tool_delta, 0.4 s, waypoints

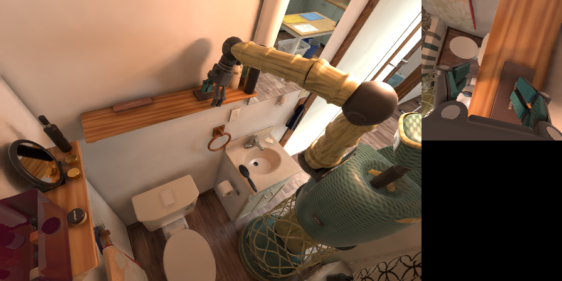R 58 586 722, -29 95 -13, -47 -2 88, 93. Camera 1720, 8 78 62, 99 -10 0

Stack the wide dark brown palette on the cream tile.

R503520483502500501499
